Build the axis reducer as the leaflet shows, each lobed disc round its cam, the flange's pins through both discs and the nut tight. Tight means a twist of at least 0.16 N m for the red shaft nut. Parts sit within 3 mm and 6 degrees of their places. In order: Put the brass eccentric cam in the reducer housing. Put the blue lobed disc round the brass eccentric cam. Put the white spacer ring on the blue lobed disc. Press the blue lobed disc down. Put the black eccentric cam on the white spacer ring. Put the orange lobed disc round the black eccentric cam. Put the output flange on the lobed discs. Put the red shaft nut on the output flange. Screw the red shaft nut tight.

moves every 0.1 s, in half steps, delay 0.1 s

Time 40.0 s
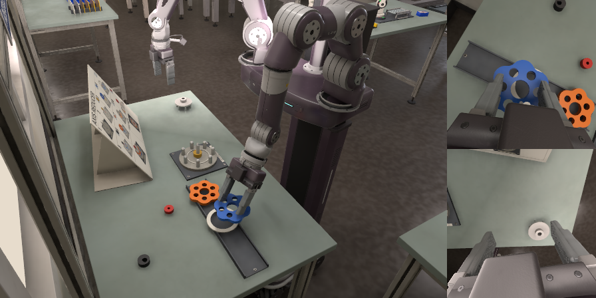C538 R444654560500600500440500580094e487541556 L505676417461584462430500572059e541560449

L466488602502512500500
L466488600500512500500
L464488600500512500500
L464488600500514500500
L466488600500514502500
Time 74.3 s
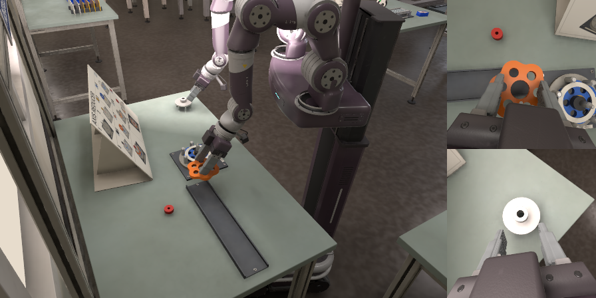C538 R467685584444582510518500598055e507569576 L483674459450585484469500595057e521556472

L485480597497480505500
L487486593497480506500
L489494582497482508500
L491504566499486508500
L494524543501494506500
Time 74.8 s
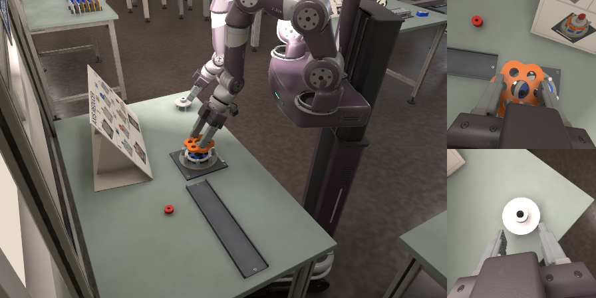C538 R467685584444582510518500598055e507569576 L480671484450582472452501588057e521557496

L495544525
L497548510500502502500
L502540502
L504522499
hold
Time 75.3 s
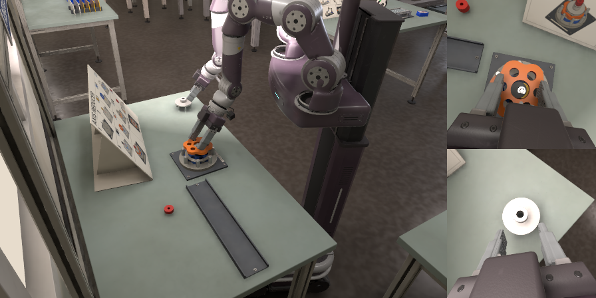C538 R467685584444582510518500598055e507569577 L479682490449581471451500587058e518567502

hold
hold
hold
L502498498
L501498496
hold
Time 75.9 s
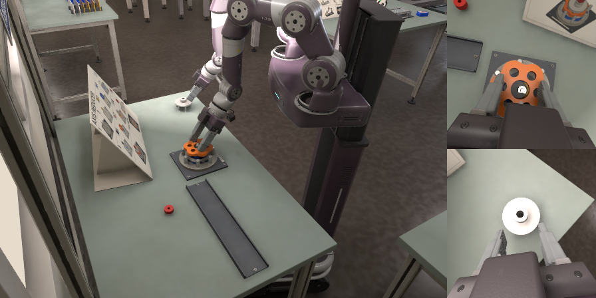C538 R467685584444582510518500598055e507569577 L479682489449581472451500587058e518567501

hold
hold
L502506498504500497500
L502514498505500493500
L502514498503498495500
L502508500
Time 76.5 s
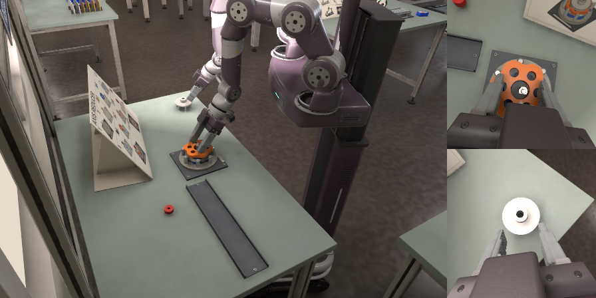C538 R467685584444582510518500598055e507569577 L478684489452583473451499587058e516568500

L504502499
L508502499
L506502499
L504502501
L504504499498502502500
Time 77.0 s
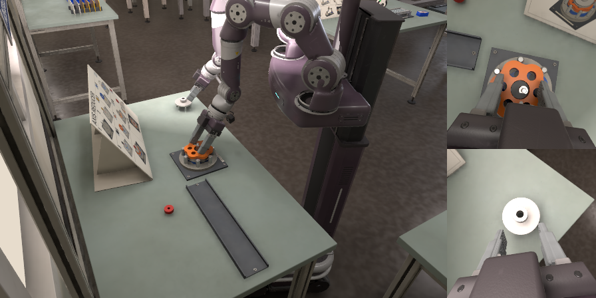C538 R467685584444582510518500598055e507569577 L479685490451583473450499587058e517569501

L502502498497502506500
hold
hold
hold
L502510498
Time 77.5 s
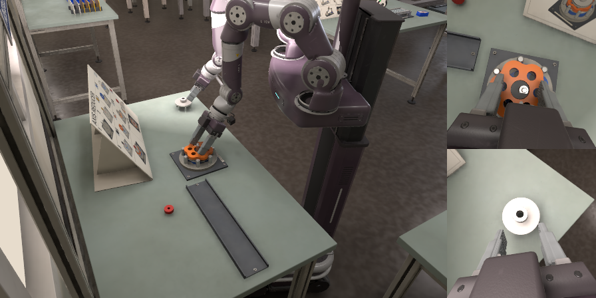C538 R467685584444582510518500598055e507569577 L479685490449581472451499587058e517570501

L502518498
L502512498
hold
hold
R476510503500500502500 L504500497500500500494
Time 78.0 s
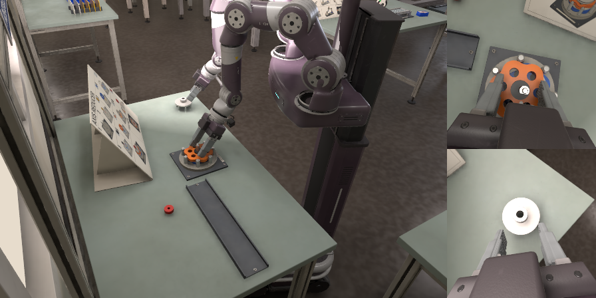C538 R467685584444582510518500598055e507569577 L479688490449581472451499587058e516573502

R449520509
R447522510
R459518508 L500500500
R480508503
R496500501
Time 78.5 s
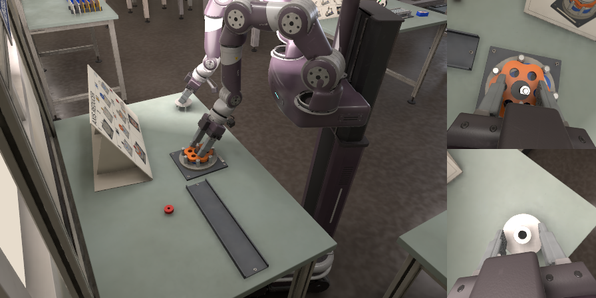C538 R456690586443582510518500598055e503575578 L479688489449581472451499587052e516573502

hold
R502498498500500500460
R500498498500500500460
R502498498500500500460
R502498500500500500490
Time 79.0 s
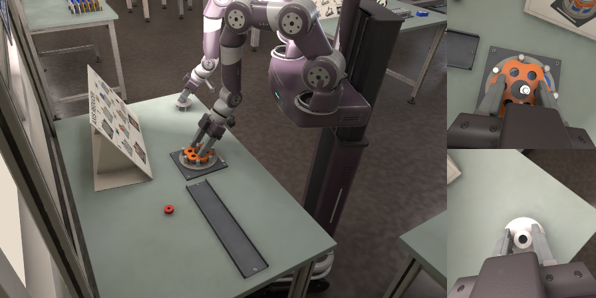C538 R456690586443582510518500598029e503575578 L479688489449581472451499587052e516573502

R502498500500500500490
R502498500500500502490
hold
hold
hold
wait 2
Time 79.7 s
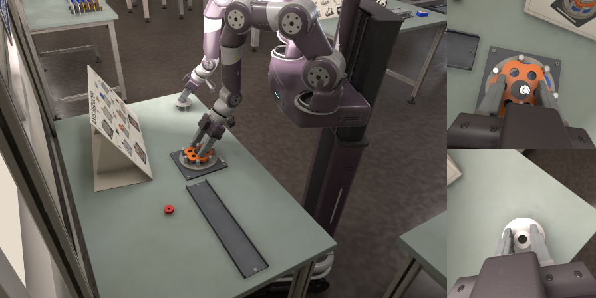C538 R456690586443582510518500598029e503575578 L479688490449581472451499587052e516573502

hold
L502498500
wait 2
R502480498502498500500 L502480500
R503460494502496500500 L502460500
R508440473500490500500 L502444498509498495500
R515434445500480500500 L501438494519498489500
R517448419500472500500 L497450480526494484500
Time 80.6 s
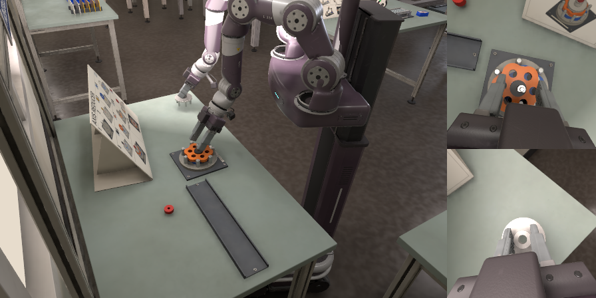C538 R457680580443582506510499600029e507565574 L479677490452585478450495587052e519561497

R521468402500468500500 L491470465530488484500
R522478396500464500500 L485488454530486484500
R522482398498462498500 L485500450528484486500
R524482400498462498500 L486508445526482486500
R525482408498466500500 L489510447522482487500
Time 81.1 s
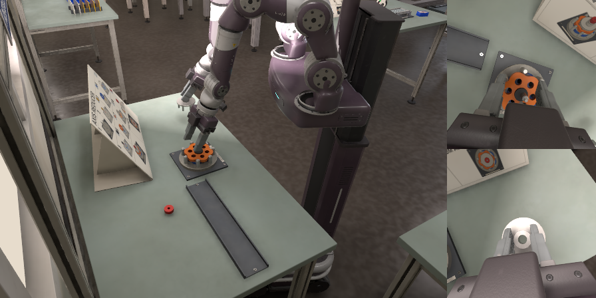C538 R463674554445582488478499598029e512558562 L475675477467594497438481576052e520556477

R516486441498478500500 L493506467513488492500
L498500488
R502498498500498500500
hold
hold
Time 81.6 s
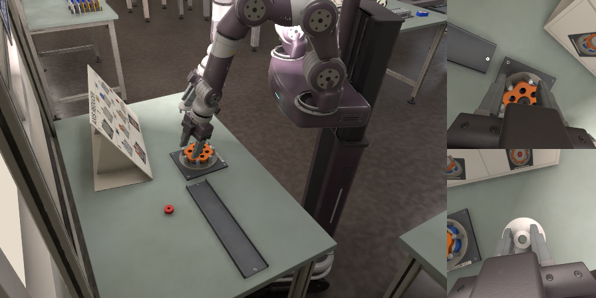C538 R465672546446582483469500595029e513557559 L474675473470595500433479572052e520558472

R510492470500490500500 L494508473501492496500
R519484431500474500500 L483520436502478488500
R521480406500466500500 L475530411502470484500
R522482400498464500500 L474534405501470482500
R526480399498464500500e515490460 L474536403503470481500e498562444
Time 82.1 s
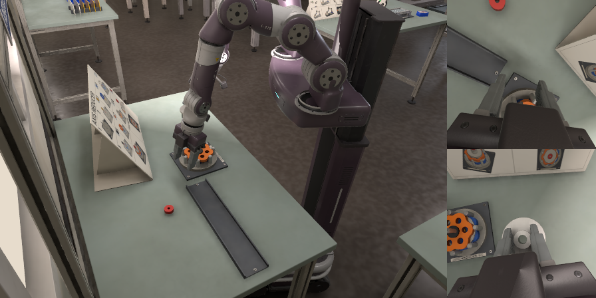C538 R469668526452582470446499584029e515554551 L468682454482598500418485556052e505560461

R528480399498464500500 L475534407501470480500
R533482402498462500500 L485530391499468476500
R528482399498462502500 L479522394501470480500
R526494395498464500500 L477526424502478488500
R524500400498466500500 L483518450501486492500
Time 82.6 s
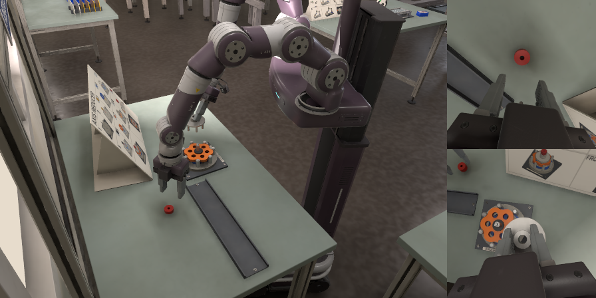C538 R477666498464582456422499562029e519553539 L462690431499600500406499535052e504578447

R523500420498474500500 L490508475501492496500
R519500447498482500500
R512498472498490500500
hold
R502498500
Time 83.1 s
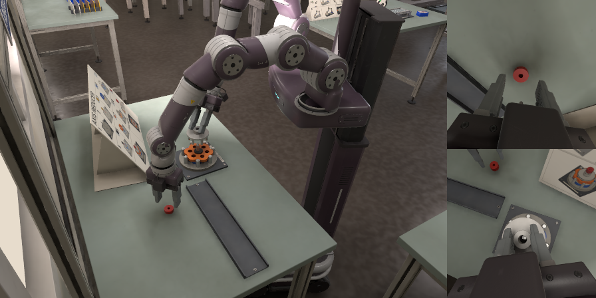C538 R480666488469582451415500553029e520555533 L461691429500600501405500532052e504581445

hold
hold
hold
hold
R503496504 L503496506
hold
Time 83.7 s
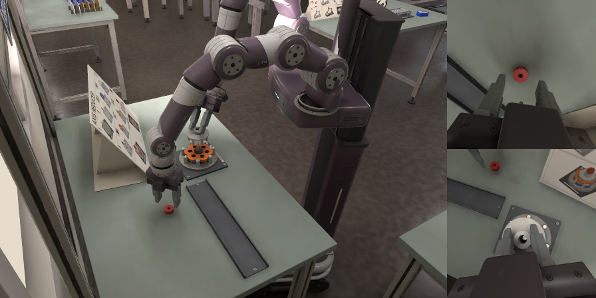C538 R480666488469582451415500553029e520555533 L461691429500600501405500533052e504581445

R501498504
hold
hold
R502504502
R502514502500502500500
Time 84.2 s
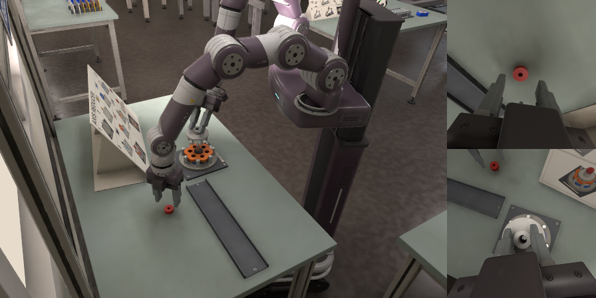C538 R480668488469582451415500553029e519556533 L461691429500600501405500533052e503581445

R503530504
R503540504
R501528504
R503510504
hold
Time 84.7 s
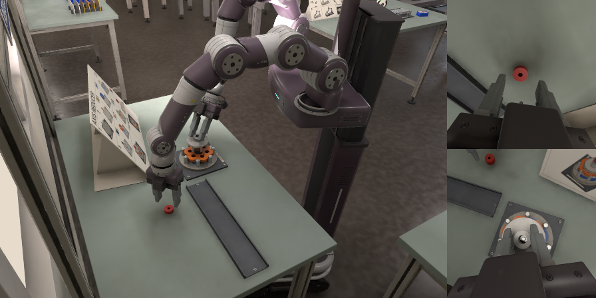C538 R479674488469582452415500553029e517562531 L461691429500600501405500533052e504581445

hold
R502502502
R502510502498500500500
R504516501
R504520501
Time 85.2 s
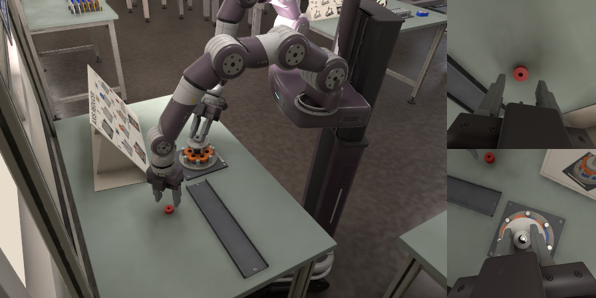C538 R480677488469582451416500553029e516564530 L461691429500600501405500533052e504581445

R502522502
R502522502
R502524502
R502520502
R504512501
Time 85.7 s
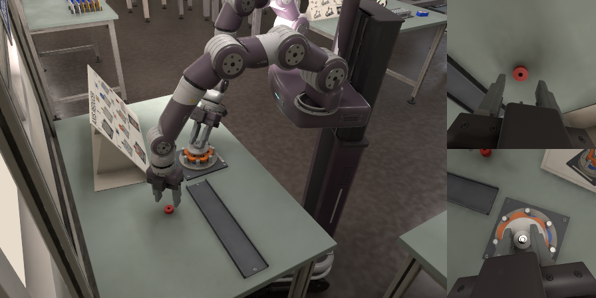C538 R480684488469582451415500553029e514570529 L461691429500600501405500533052e504581445

hold
hold
R502500502500500500517 L503516495
L503532492
L503536494
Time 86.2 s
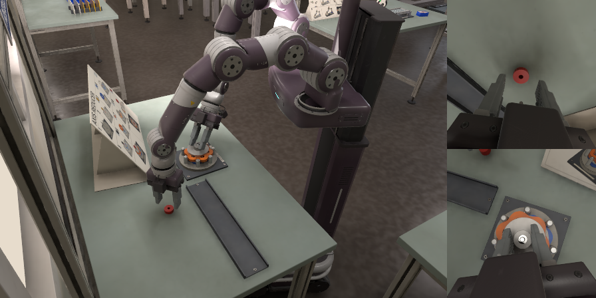C538 R480684488469581451415500553046e514570528 L461695428500600501405500533052e503584444

R502498502 L502532500
L502518502
hold
hold
L500498502498500500460
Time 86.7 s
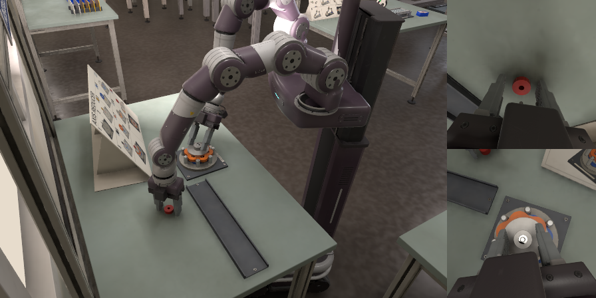C538 R480684488469581451415500553046e514570528 L461699428500600501405500533052e502588444

L500498502498500500460
L502498502500500500469
hold
hold
hold
R502478502 L500482502500494500500
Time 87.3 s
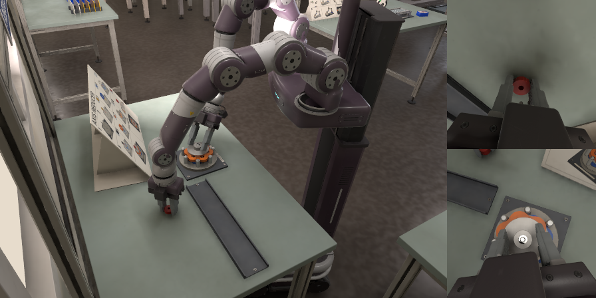C538 R480684488469581451415500553046e514570528 L461699428500600500405500533028e502588444

R503458508 L501464504500488500500
R502446532500500500500 L506452511498478500500
R503448562500502500500 L509448519498468500500
R504466588500504498500 L513454537500464500500
R502486603500506498500 L516464554500462500500
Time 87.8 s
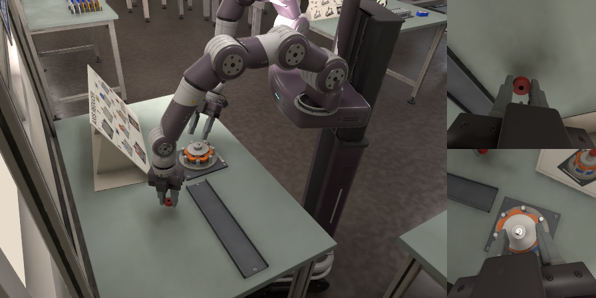C538 R480673500469582451416500555046e516559538 L462688432500600500401500510028e504577447

R501496611500510500500 L519474564500462500500
R503496611502512500500 L522480568500464500500
R503496609502512500500 L524480571502464500500
R505496606500514500500 L526480573502462500500
R504496584500512502500 L526482573500462500500
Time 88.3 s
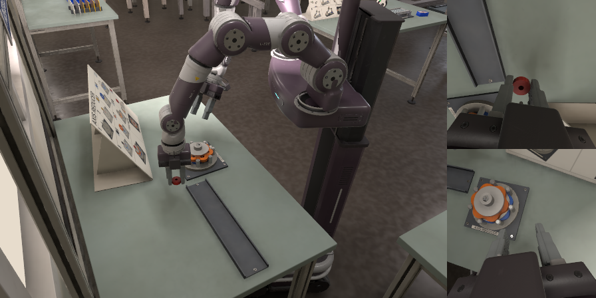C538 R480672526465582454421501562046e513556557 L467683449499600499402499478028e506568459

R502496556500508502500 L525482575500464500500
R500498530 L525482577502464500500
R499500510502502500500 L525480575502462500500
L527482577502462500500
L528486581502464500500
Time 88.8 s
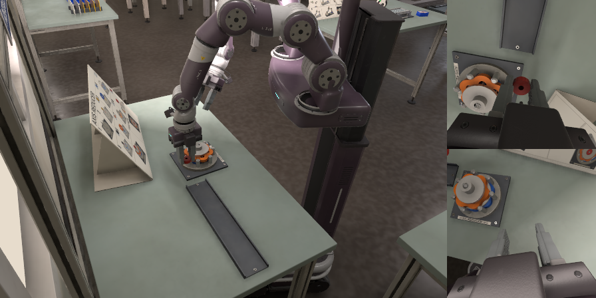C538 R480671537462582456425500566046e513556563 L474678469499600499416499445028e510561472

L528490583500464500500
L528494581500466500500
L522498568502474500500
L515500548502484500500
L510500525
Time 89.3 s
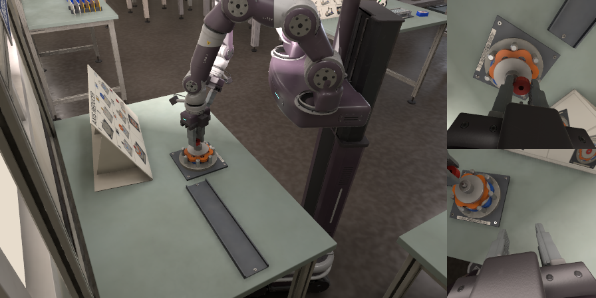C538 R480671537462582457425500566046e513556563 L480677489499600499435499424028e513559484

hold
hold
hold
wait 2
R502498498 L500500498
hold
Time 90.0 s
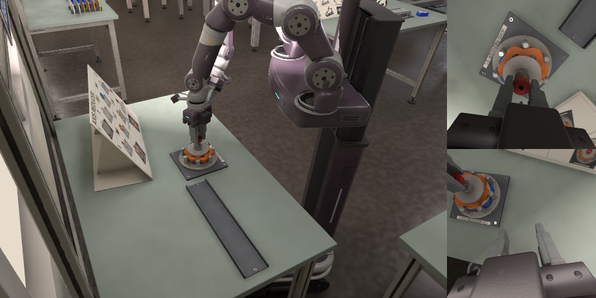C538 R480671537462582457425500566046e513556563 L481677491499600499437499423028e513559485

L502498498
hold
hold
L502502500
L502506500
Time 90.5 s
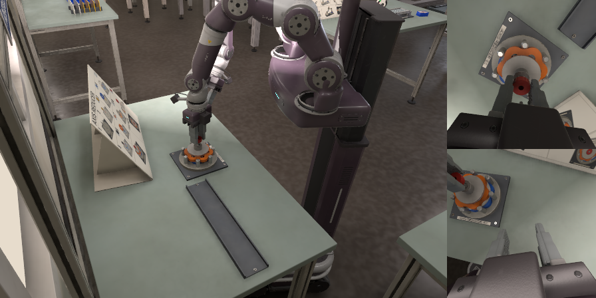C538 R480671536462582457425500566046e513556563 L480677491499600499437499423028e513559485

L502510500
L502512500502506500500
L502506500502542500500
L504502497500582498500
L504502497500602500500
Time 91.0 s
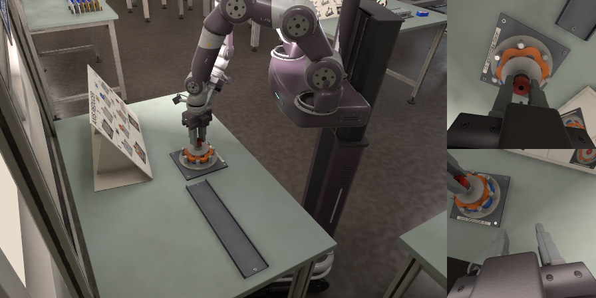C538 R480671536462582457425500566046e513556563 L480680491499600500416500446028e512560484

L504502497500604500500
L504502499500606498500
L504502499500606500500
L504502499500604500500
L504502499498606500500
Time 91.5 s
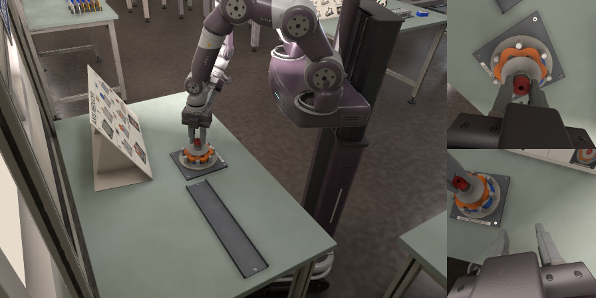C538 R480671536462582457425500566046e513556563 L480680491499600500408499540028e512561484

L504502499500604500500
L504502497500606498500
L504502497500604498500
L504502497500604500500
L504502497500606500500
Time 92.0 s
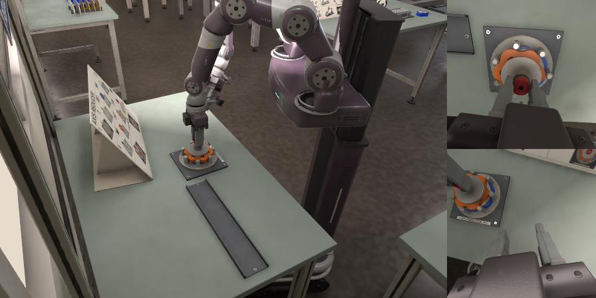C538 R480671536462582457425500566046e513556563 L480680491499600500482500598028e512561484

L504502497500606500500
L504502497498604500500
L504502497498606500500
L504502497500604500500
L504502497500604500500
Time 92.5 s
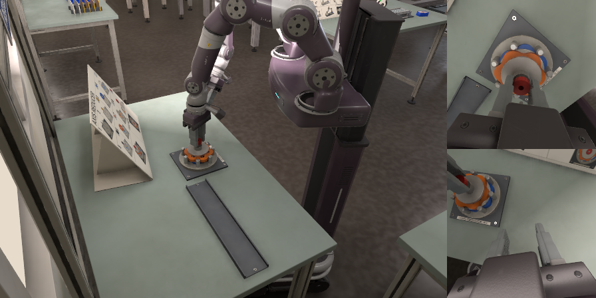C538 R480671536462582457425500566046e513556563 L480680491499600500579500562028e512561484

L504502497498606500500
L504502497498606500500
L504502497500606500500
L504502497500604500500
L504502497500604500500
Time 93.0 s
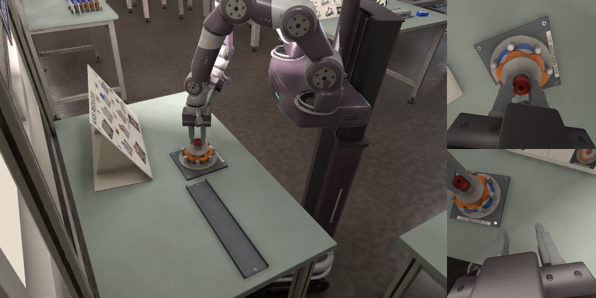C538 R480671536462582457425500566046e513556563 L480680491500600500595500469028e512561484

L504502497500604500500
L504502497500606500500
L504502497500606500500
L504502497500604500500
L504502497500598500500
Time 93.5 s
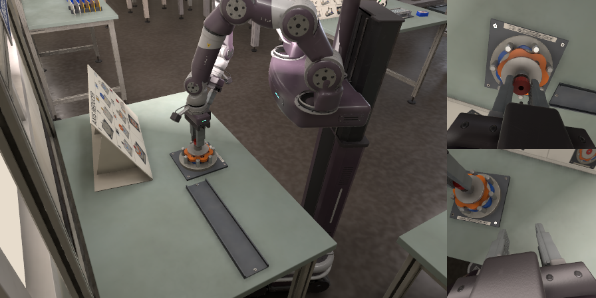C538 R480671536462582457425500566046e513556563 L480680491500600500537500407028e512561485

L504502497500562500500
L502502498500524500500
hold
hold
L502500498500454500510
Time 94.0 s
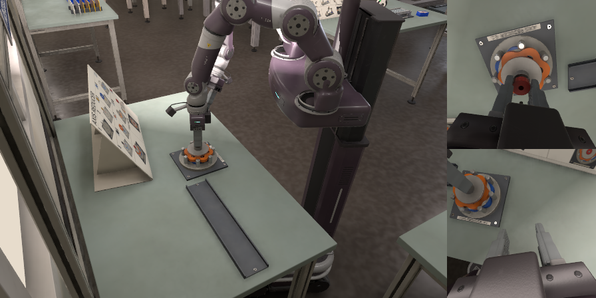C538 R480671536462582457425500566046e513556563 L480680491500600500509500400028e512561484

L504500497500406500508
L502500498500388500500
L502498500500390500500
L502498500498392500500
L502498500498390500500
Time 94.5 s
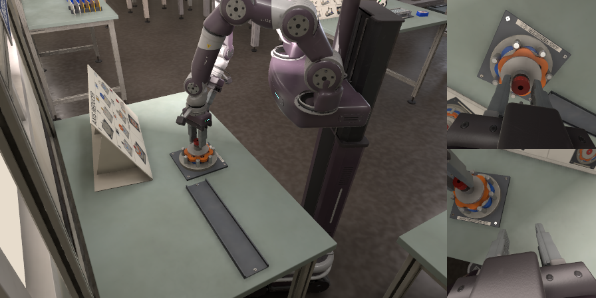C538 R480671536462582457425500566046e513556563 L480680491500600500587500450036e512561484

L502498502500388500500
L502498500500392500500
L502498500500390500500
L502498500500390500500
L502500500500390500500
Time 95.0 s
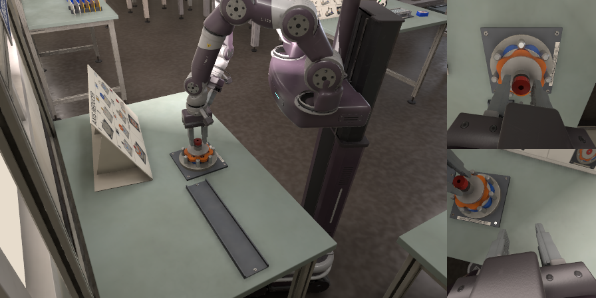C538 R480671536462582457425500566046e513556563 L480680491500600500587500550036e512561484

L502500500500390500500
L502498500500388500500
L502498500500388500500
L502498500500390500500
L502498500500390500500
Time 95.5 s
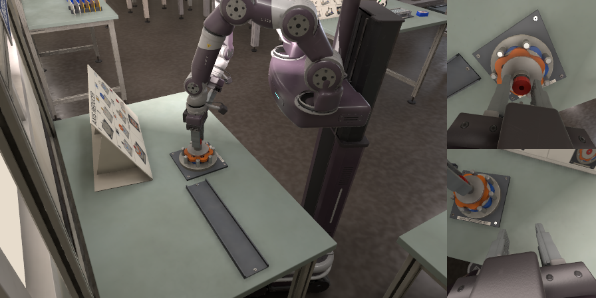C538 R480671536462582457425500566046e513556563 L480680491500600500501500600036e512561484

L502498500500390500500
L502498500498390500500
L502498500498390500500
L500498500500390502500
L500498500500390502500
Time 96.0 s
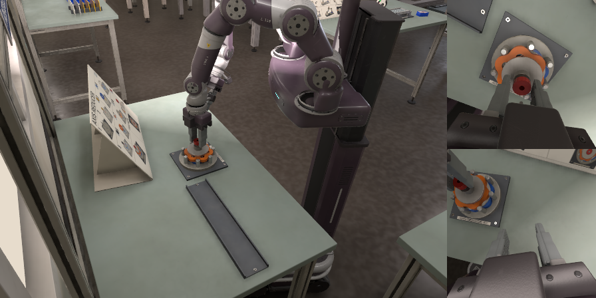C538 R480671536462582457425500566046e513556563 L480680491500600500414500551036e512561485

L502498500500390500500
L502498500500390500500
L502498500500390502500
L502498500500390502500
L502500500500404500483
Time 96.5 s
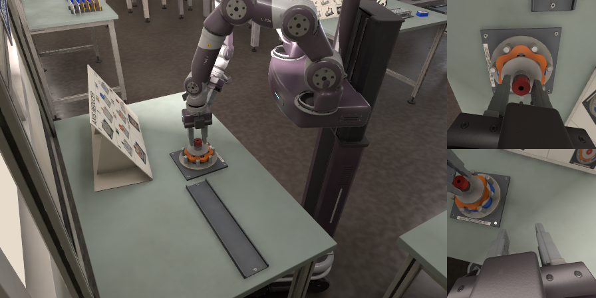C538 R480671536462582457425500566046e513556563 L480680491500600500417500445033e512561484

L502500500500482500500
L502500500500564500500
L502500500500604500500
L502500500500610500500
L502500500500610500500
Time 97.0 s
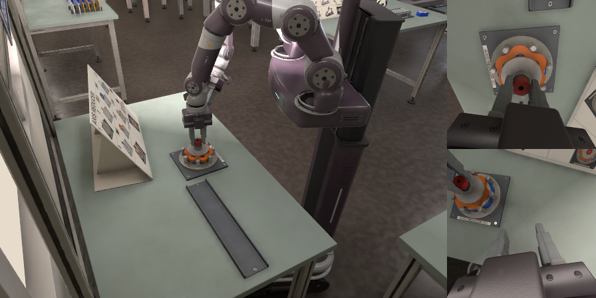C538 R480671536462582457425500566046e513556563 L480680491500600500400500497028e512561484

L502500500500610500500
L504500499500610500500
L504500499500610500500
L504500499500612500500
L504500499500610500500
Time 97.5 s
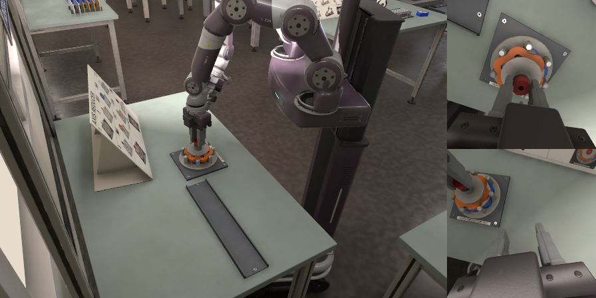C538 R480671536462582457425500566046e513556563 L480680491499600500447500585028e512561484

L504500499500610500500
L504500499500610500500
L504500499500608498500
L504500497500610498500
L504500497500610500500
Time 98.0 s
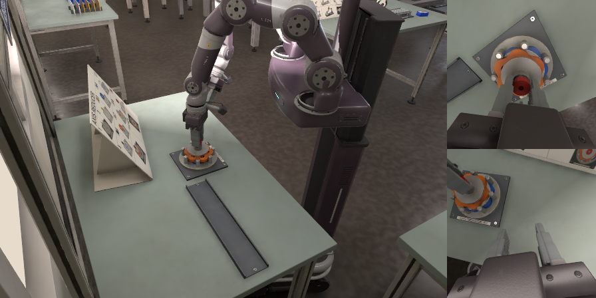C538 R480671536462582457425500566046e513556563 L480680491500600500546500589028e512561485

L504500497500610500500
L504500497500610500500
L504500497500610500500
L504500497500610498500
L504500497500610498500
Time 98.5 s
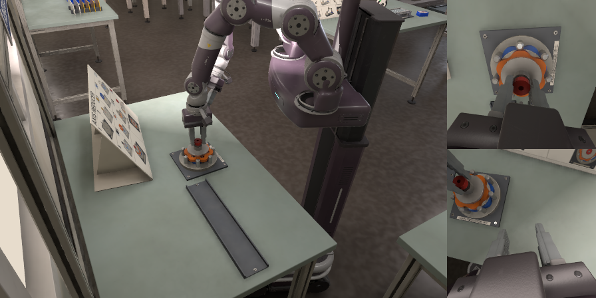C538 R480671536462582457425500566046e513556563 L480680491499600500600501506028e512561485

L504500497500610500500
Re502500500 L504500497500610500500e492498501
L502500498500610498500
L502500498500610500500
L502500498500610500500
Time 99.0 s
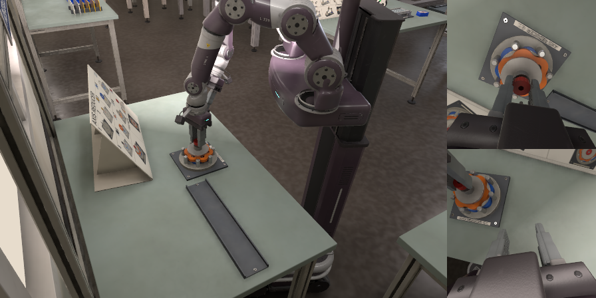C538 R480671536462582457425500566046e513556563 L480680491500600500556500417028e511561485

L502500498500596500510
L502500498500518500508
L502500498498436500500
L502500498498396500500
L502500498500388500500
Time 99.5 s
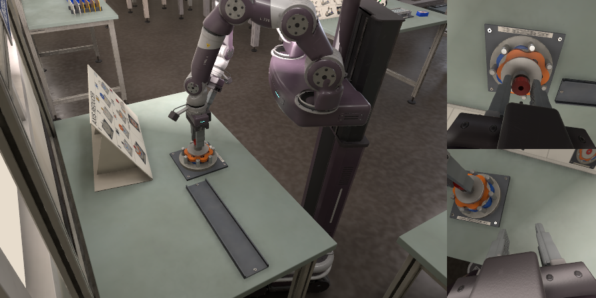C538 R480671536462582457425500566046e513556563 L480680491500600500560500420036e511561485

L502498500500388502500
L502496500500390500500
L502498500500390500500
L502498500500390500500
L502498500500390500500
